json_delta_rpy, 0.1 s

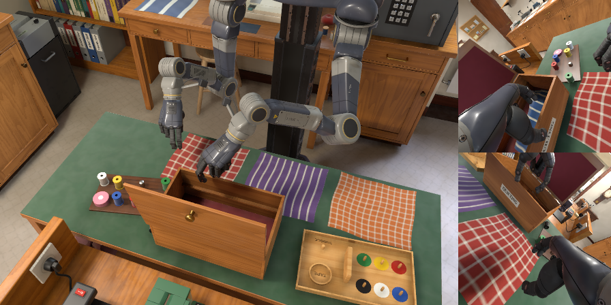R 437 -240 98, 1 0 -100, 93 36 1, 63, tips 15 10 124, 23 87 126, 6 88 125, -10 40 66, -21 39 59. L 569 -35 161, 3 -1 -100, -81 58 -3, 62, tips 15 -10 124, 24 -87 125, 6 -88 125, -9 -40 66, -22 -39 59. Base. Camera 1195 304 1040, -60 -28 -75, -41 91 -2

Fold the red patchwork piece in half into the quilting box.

{"right": {"position": {"x": 0.1, "y": -1.4, "z": -1.1}, "grip": 0.51, "thumb": {"thumb_x": 0.0, "thumb_y": 2.1, "thumb_z": 0.1}, "index": {"index_x": 0.0, "index_y": -4.6, "index_z": -0.1}, "middle": {"middle_x": 0.0, "middle_y": -3.7, "middle_z": -0.1}}, "left": {"position": {"x": -13.5, "y": -1.3, "z": 0.2}, "rotation": {"roll": 0.2, "pitch": 0.2, "yaw": 2.8}, "grip": 0.49, "middle": {"middle_x": 0.0, "middle_y": 3.3, "middle_z": 0.0}}}
